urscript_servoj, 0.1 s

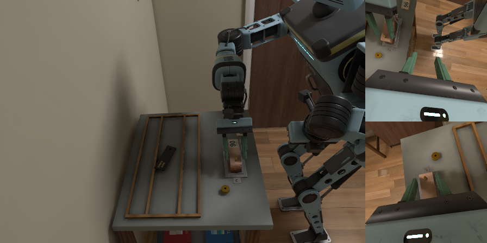R joints 113 -8 -94 77 -97 44 2, 457 266 62, 5 66 -75, 100 -10 -1, 46. L joints 123 102 -78 129 -52 89 -66, 298 360 183, -7 -53 -85, -99 12 0, 46. Torso joints 360. Base. Camera 607 932 754, 1 -78 -62, -99 6 -9
servoj([1.9657, -0.1452, -1.6379, 1.3445, -1.7006, 0.7726, 0.0321]) # right
rq_move(149) # right
servoj([2.1417, 1.7779, -1.3650, 2.2503, -0.8998, 1.5539, -1.1604]) # left
rq_move(149) # left
set_torso([0.360])
set_base([0.000, 0.000, 0.0000])

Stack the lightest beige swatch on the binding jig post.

servoj([1.9775, -0.1344, -1.6296, 1.3595, -1.6943, 0.7820, 0.0362]) # right
set_base([0.000, 0.000, -0.0002])
